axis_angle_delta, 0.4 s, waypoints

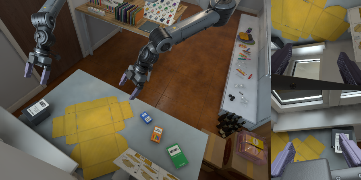R 812 -167 1148, 70 7 -71, 10 -100 0, 94. L 624 261 1146, 44 -23 -87, 47 88 0, 94. Base. Camera 994 484 1705, -55 -26 -79, -50 86 6

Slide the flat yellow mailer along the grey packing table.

right position: 0.0 0.1 0.0; rotation: 0.48 0.22 0.85 0.1; gripper: 5.4
left gripper: 5.7
base: 0.0 0.0 0.0
